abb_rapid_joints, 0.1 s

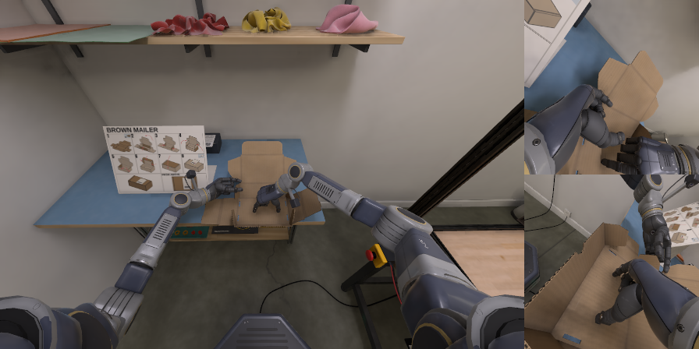R joints 23 61 -82 61 93 -63 -62, 523 -18 816, 0 0 -100, -1 100 0, 58, tips 15 -2 125, 15 97 126, 6 44 73, -10 40 65, -21 39 58. L joints 49 32 -62 71 91 -41 31, 599 97 889, 12 -98 -15, -93 -16 34, 38, tips 15 -11 125, 16 -83 125, 6 -43 75, -10 -40 66, -21 -39 60. Torso joints 576. Base. Head 0 45. Camera 112 1 1440, 71 0 -71, 0 -100 0
T_ROB_R: MoveAbsJ [23.0,61.2,-81.6,61.5,93.0,-62.6,-62.3], vmax, fine, tool0;
T_ROB_R: g_MoveTo 57.5;
T_ROB_R: Set_thumb [15.4,-2.0,125.0];
T_ROB_R: Set_index [15.0,97.4,125.7];
T_ROB_R: Set_middle [6.2,43.5,72.6];
T_ROB_R: Set_ring [-9.6,40.1,64.9];
T_ROB_R: Set_little [-20.8,39.5,58.3];
T_ROB_L: MoveAbsJ [48.6,32.3,-62.4,71.4,91.4,-40.6,30.7], vmax, fine, tool0;
T_ROB_L: g_MoveTo 37.6;
T_ROB_L: Set_thumb [15.2,-10.7,124.5];
T_ROB_L: Set_index [15.5,-83.2,125.5];
T_ROB_L: Set_middle [5.9,-43.4,74.8];
T_ROB_L: Set_ring [-9.7,-40.4,66.1];
T_ROB_L: Set_little [-21.2,-39.1,59.9];
Set_torso [575.8];
Set_base [0.0,0.0,0.0];
Set_head [-0.1,45.1];

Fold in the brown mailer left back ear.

T_ROB_R: MoveAbsJ [23.0,60.1,-81.8,60.2,92.9,-62.3,-63.7], vmax, fine, tool0;
T_ROB_R: g_MoveTo 60.4;
T_ROB_R: Set_thumb [15.1,-4.0,125.1];
T_ROB_R: Set_index [15.0,98.3,125.5];
T_ROB_R: Set_middle [6.3,43.6,72.1];
T_ROB_R: Set_ring [-9.7,40.1,65.1];
T_ROB_R: Set_little [-20.5,39.5,58.3];
T_ROB_L: MoveAbsJ [48.2,31.6,-62.9,71.4,92.6,-41.8,28.3], vmax, fine, tool0;
T_ROB_L: g_MoveTo 38.4;
T_ROB_L: Set_thumb [15.2,-10.4,124.5];
T_ROB_L: Set_index [15.6,-83.5,125.5];
T_ROB_L: Set_middle [6.3,-43.2,74.1];
T_ROB_L: Set_ring [-9.7,-40.4,66.2];
T_ROB_L: Set_little [-21.0,-39.1,60.0];
Set_torso [574.7];
Set_base [-0.2,0.0,0.0];
Set_head [-0.2,45.0];
